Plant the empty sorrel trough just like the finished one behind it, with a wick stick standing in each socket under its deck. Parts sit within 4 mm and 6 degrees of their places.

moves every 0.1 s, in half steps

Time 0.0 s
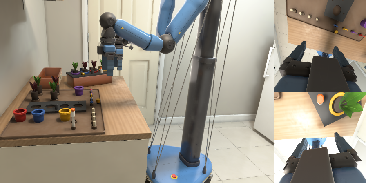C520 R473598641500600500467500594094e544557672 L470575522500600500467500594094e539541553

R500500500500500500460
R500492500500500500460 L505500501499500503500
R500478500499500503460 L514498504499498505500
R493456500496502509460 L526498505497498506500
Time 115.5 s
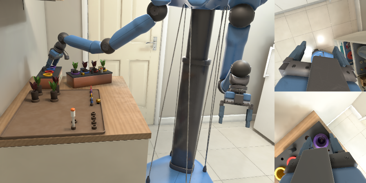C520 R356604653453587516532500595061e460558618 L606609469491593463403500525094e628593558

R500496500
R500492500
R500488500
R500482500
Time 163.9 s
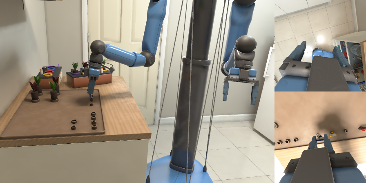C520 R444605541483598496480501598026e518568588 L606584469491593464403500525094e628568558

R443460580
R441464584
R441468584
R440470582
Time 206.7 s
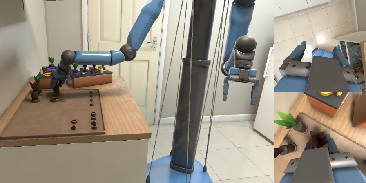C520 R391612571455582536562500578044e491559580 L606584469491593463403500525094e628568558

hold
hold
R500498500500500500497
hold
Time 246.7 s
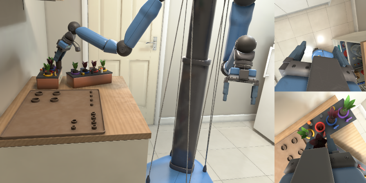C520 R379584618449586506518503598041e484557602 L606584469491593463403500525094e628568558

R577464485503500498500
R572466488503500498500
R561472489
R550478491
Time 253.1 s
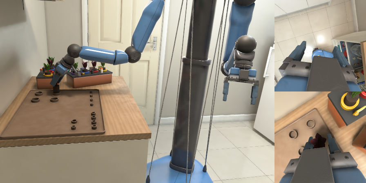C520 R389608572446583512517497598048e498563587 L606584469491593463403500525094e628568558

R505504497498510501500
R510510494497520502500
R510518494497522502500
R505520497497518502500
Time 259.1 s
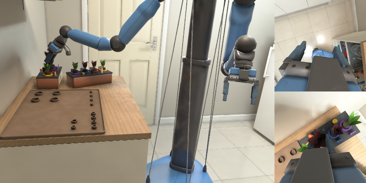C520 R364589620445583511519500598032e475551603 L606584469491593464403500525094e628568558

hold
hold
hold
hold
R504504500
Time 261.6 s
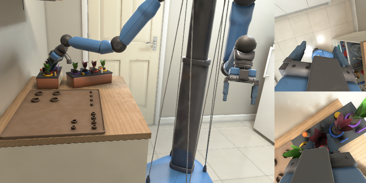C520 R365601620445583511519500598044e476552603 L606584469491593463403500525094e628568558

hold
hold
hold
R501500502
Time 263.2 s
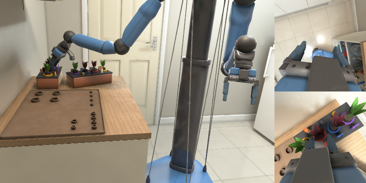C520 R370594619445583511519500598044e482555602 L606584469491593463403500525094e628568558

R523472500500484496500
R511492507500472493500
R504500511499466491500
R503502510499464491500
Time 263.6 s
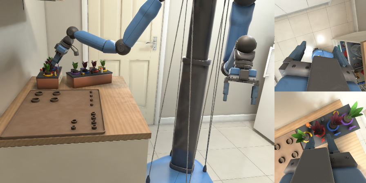C520 R374590620447585501501500600044e482555605 L606584469491593464403500525094e628568558

R506504506501464490500
R506500506501464490500
R508500505501464490500
R506500506502464492500
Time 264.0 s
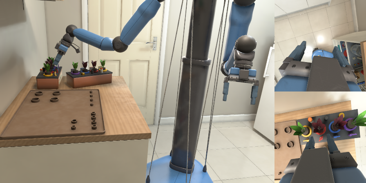C520 R375591622455589488473500596044e478552609 L606584469491593463403500525094e628568558

R507502508502464492500
R507500508504464491500
R507500508505464492500
R507500508505464492500
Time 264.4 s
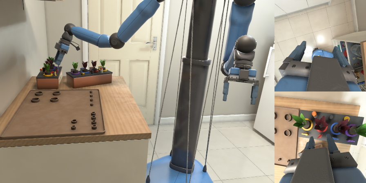C520 R377591623466591479448500585044e473548612 L606584469491593463403500525094e628568558

R507500508505464492500
R508500509505464492500
R508502509506464494500
R506500510506466494500
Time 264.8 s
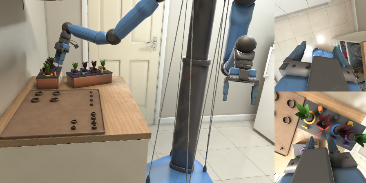C520 R378592625477594475426500568044e468542615 L606584469491593463403500525094e628568558

R506500510506472494500
R506500510507478496500
R504500507503484498500
R503500505502490499500
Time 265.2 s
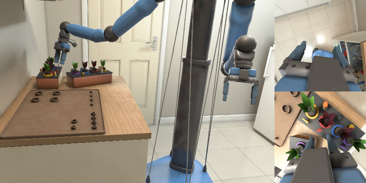C520 R379592627484595475415500553044e464539617 L606584469491593463403500525094e628568558

hold
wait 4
R500498500500500500491
hold
R500500500
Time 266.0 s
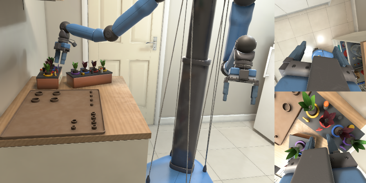C520 R379592628485596475414500552044e464538617 L606584469491593463403500525094e628568558

hold
hold
hold
R498506497
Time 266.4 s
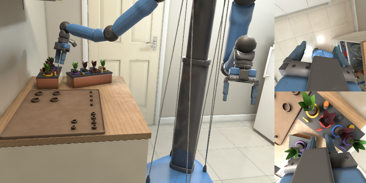C520 R379592627485596475414500552035e464538617 L606584469491593463403500525094e628568558

R497518490500502500500
R495532487
R493544483
R491540485
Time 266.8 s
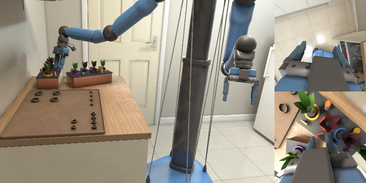C520 R378600624485596475415500553035e463538616 L606584469491593463403500525094e628568558

R493528488
R496516493
hold
R500500500
hold
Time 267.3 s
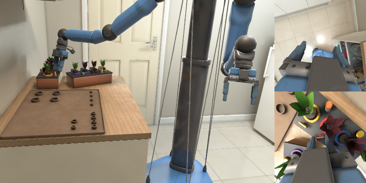C520 R377603623485596475415500553035e462537615 L606584469491593463403500525094e628568558

hold
hold
R500500500500500500490
hold
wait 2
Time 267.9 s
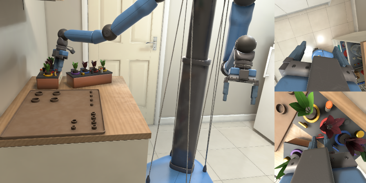C520 R377603623485596475415500553027e462537615 L606584469491593463403500525094e628568558

hold
hold
R500500500500504500500
R500498500500512500500
R502498499500520500500
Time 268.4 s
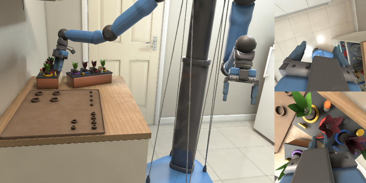C520 R377603623483596476418500558027e463538615 L606584469491593463403500525094e628568558

R502500499500528500500
R502500499500532500500
R502500499500534500500
R502498499500536500500
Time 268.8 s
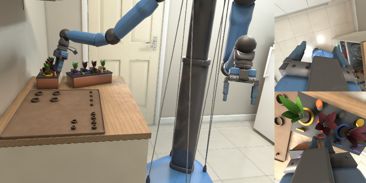C520 R377603623478596481435500576027e467542613 L606584469491593463403500525094e628568558

R501500497500536500500
R501500497500536500500
R501500497500536500500
R502500499500536500500
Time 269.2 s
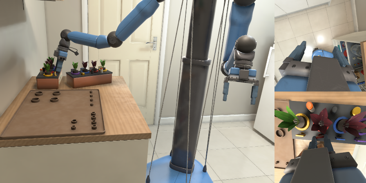C520 R378603622474596488459500591027e470546610 L606584469491593463403500525094e628568558

R502500499500534500500
R499500498500530500500
R501500497500524500500
R502498499500516500500
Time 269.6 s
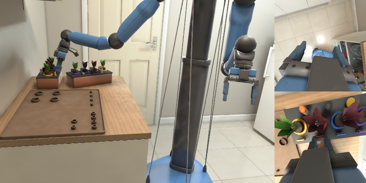C520 R378603622472596494479500598027e472548608 L606584469491593463403500525094e628568558

R500500500
hold
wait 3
R500498500500500500515
hold
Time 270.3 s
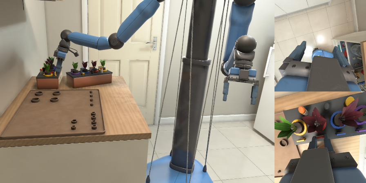C520 R378603622472596494480500598027e472548608 L606584469491593463403500525094e628568558

hold
hold
hold
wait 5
R501496502
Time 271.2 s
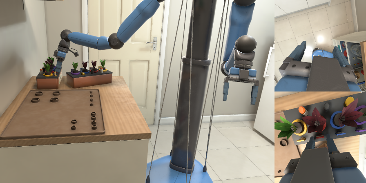C520 R378603622472596494480500598042e472548608 L606584469491593463403500525094e628568558

R503488501
R503476501
R504466500
R511452496501502502500
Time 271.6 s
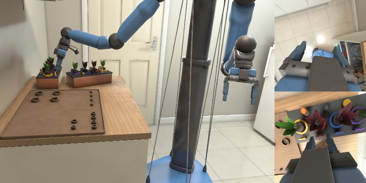C520 R378598622472596494480500598042e473548608 L606584469491593463403500525094e628568558

R520436486499504503500
R535430472498506504500
R553432457499510505500
R570442445500512507500
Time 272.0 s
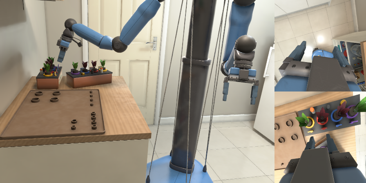C520 R386584616468595495485500599042e479554605 L606584469491593463403500525094e628568558

R578452440500512507500
R579460437500510507500
R579466437500510507500
R573470443499510505500
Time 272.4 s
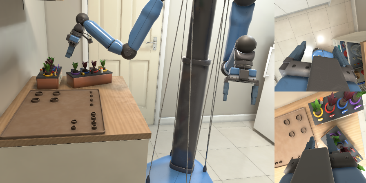C520 R403574603461592498493499600042e493562598 L606584469491593463403500525094e628568558

R562474452498508504500
R547482465499506503500
R531490477
R516494488
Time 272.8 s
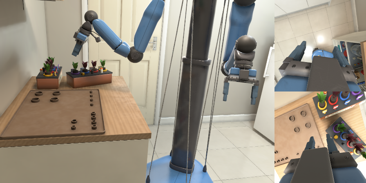C520 R414570595459591500498500600042e501565595 L606584469491593463403500525094e628568558

R504496495
hold
hold
hold
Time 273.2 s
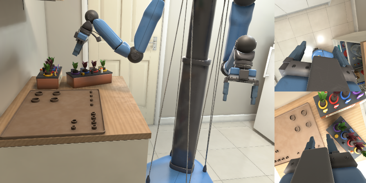C520 R414569595459591499498500600042e501565595 L606584469491593463403500525094e628568558

hold
hold
R500500500
hold
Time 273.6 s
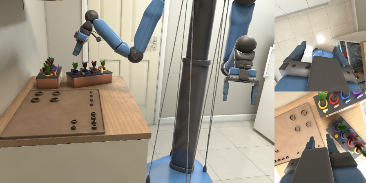C520 R414569595459591499498500600042e501565595 L606584469491593463403500525094e628568558

hold
hold
hold
hold
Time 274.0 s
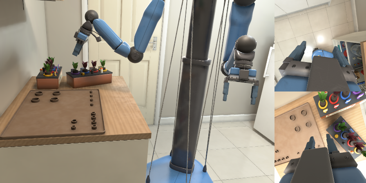C520 R414569595459591499498500600042e501565595 L606584469491593463403500525094e628568558

done
